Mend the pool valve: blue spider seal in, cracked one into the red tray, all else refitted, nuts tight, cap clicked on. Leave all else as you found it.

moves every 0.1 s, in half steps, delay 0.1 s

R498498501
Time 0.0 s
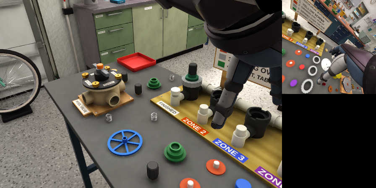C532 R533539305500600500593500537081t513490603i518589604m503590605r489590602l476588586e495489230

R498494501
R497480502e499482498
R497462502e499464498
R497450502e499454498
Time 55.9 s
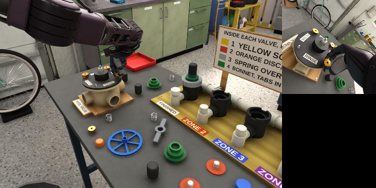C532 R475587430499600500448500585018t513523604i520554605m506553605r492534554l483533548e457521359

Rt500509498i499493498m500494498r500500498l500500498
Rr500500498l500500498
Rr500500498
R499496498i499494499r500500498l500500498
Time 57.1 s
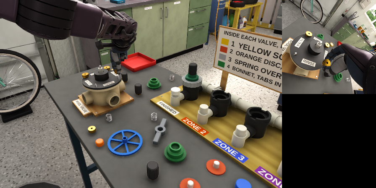C532 R475582429500600500469500595017t513522604i520553605m506552605r492534548l482534543e458515352

R495494482500538500500
R495496482500540500500
R494496480500540500500
R494496480500538500500
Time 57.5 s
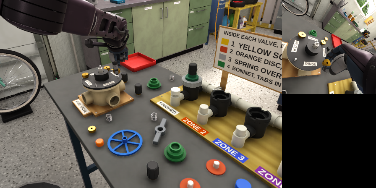C532 R475580425500600500497500600017t513522604i520553605m506552605r491535547l482535542e457511345

R495498477500538500500
R494502475500540500500
R494502475500540500500
R494504473500540500500
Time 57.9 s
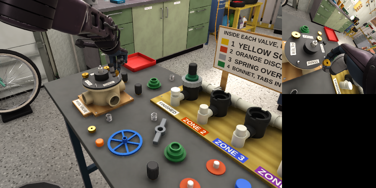C532 R474580421500600500524500597017t513522604i520553605m506552605r491535547l482535542e456508339

R494508468500540500500
R493510464500538500500
R495512458500538500500
R495518451500540500500m499496499r500501500
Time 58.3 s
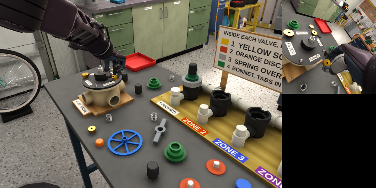C532 R473582414500600500550500587017t513522604i520553605m506552605r491535547l482535542e454507335

R493528441500538500500
R489542428500534500500
R490558421500526500500
R491572423500518500500
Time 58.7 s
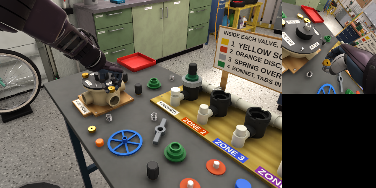C532 R472588402500600500570500571017t513523604i520553605m505552605r491536547l482535542e452505330

R492584436499510498500
R491588453e491542504
R493574474500502500500
R496554491
